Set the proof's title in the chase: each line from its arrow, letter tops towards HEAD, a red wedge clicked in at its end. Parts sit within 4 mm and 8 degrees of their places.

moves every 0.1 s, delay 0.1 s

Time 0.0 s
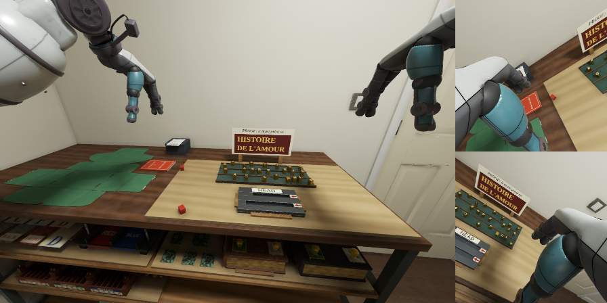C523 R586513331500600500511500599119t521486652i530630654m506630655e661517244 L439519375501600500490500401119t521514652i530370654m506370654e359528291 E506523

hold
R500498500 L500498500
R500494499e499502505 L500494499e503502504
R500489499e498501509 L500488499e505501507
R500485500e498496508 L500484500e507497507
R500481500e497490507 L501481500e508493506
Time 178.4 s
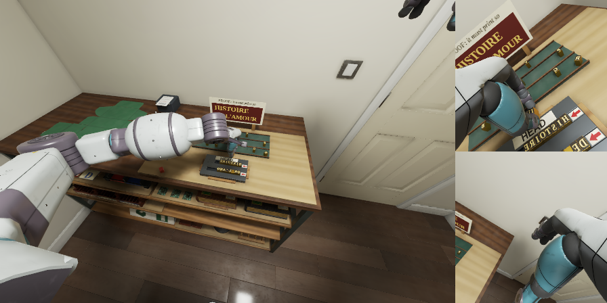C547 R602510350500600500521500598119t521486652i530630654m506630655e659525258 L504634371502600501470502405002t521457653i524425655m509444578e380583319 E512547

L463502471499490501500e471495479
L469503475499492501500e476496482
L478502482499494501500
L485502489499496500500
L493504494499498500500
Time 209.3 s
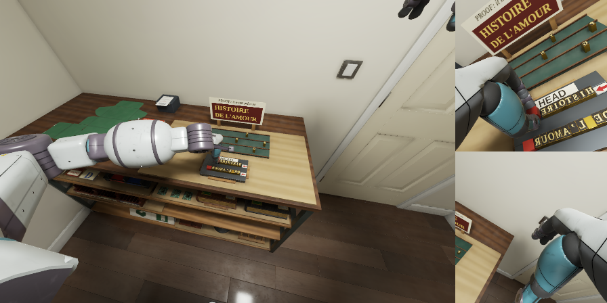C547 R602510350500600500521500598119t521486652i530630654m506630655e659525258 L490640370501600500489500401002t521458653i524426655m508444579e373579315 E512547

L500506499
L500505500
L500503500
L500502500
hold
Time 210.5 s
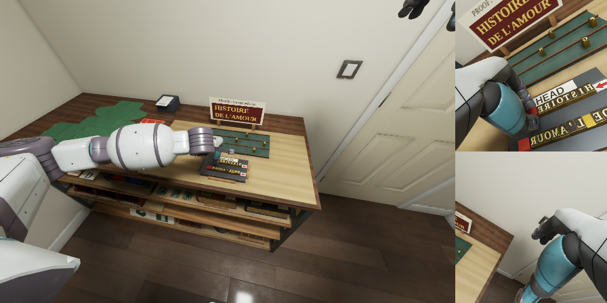C547 R602510350500600500521500598119t521486652i530630654m506630655e659525258 L490642370501600500489501401003t522458653i524426655m508444579e373581315 E512547

hold
Lt500501500i500499500
Lt500501500
Lt500503500i500497500
hold
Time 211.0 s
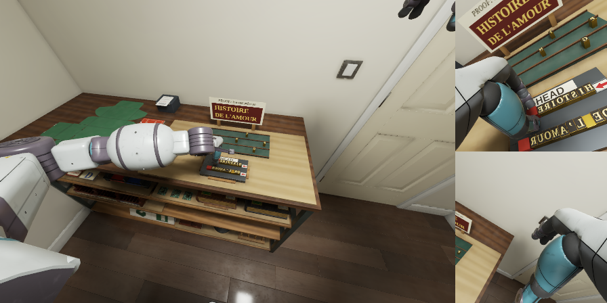C547 R602510350500600500521500598119t521486652i530630654m506630655e659525258 L490642370501600500489501401006t521460653i524424655m508444579e373581315 E512547

Lm500500501
Li499499500m500501507
L500498500t500501500m500502509
L500495500m500501508
L500491500m500499505
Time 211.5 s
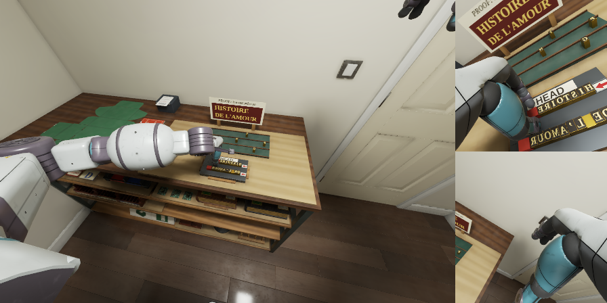C547 R602510350500600500521500598119t521486652i530630654m506630655e659525258 L490642370501600500489501401009t521463653i524421655m509446586e373580315 E512547

L500486500i500499500m500500503
L499485502500502500500m500500503
L498491505500506500500m500500503e494489499
L498498505500508500500e493490498
L499500503500506500500
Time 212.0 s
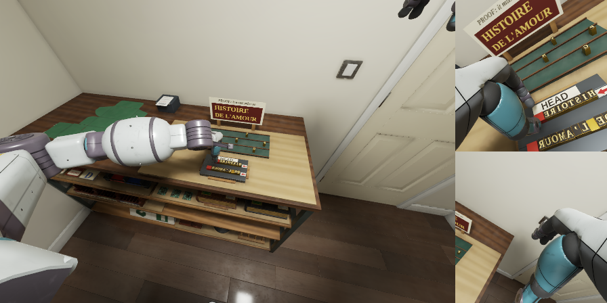C547 R602510350500600500521500598119t521486652i530630654m506630655e659525258 L490636371501600501484501401010t521463653i524420655m509446592e371576315 E512547

Lm500500501
hold
hold
Lt503499500i499497500
Lt528488498i499481501m499501512
Lt554466485i503441493m497476548
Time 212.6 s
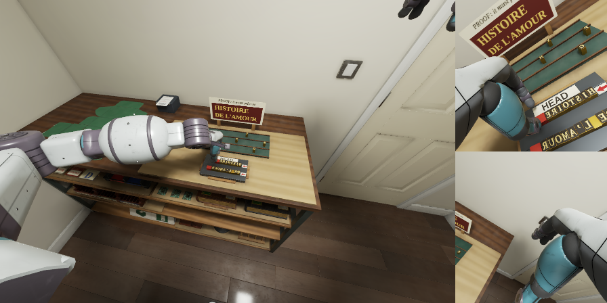C547 R602510350500600500521500598119t521486652i530630654m506630655e659525258 L490636372501600501480501402010t523463653i523418655m509446593e371576315 E512547

Lt560444466i507421477m496416559
Lt535432450i512431469m497377527
Lt502439451i511459472m500388484
Lt486461469i508482484
Lt490484486i503495496m502480483
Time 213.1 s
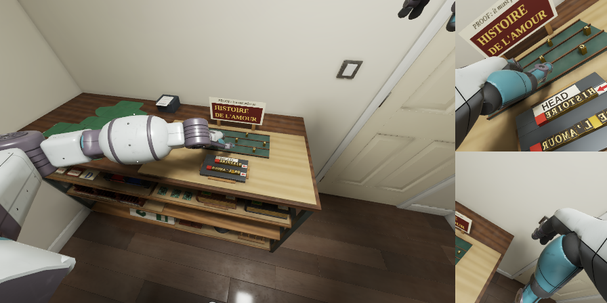C547 R602510350500600500521500598119t521486652i530630654m506630655e659525258 L490636372501600501480501402038t585383599i535328625m505321636e371576315 E512547

Lt498503503i495520517m500515511
Lt495521514i488559535m499577527
Lt483539517i491597531m501622495
Lt467552507i496593513m503609451
Lt462548494i500560498m503558441
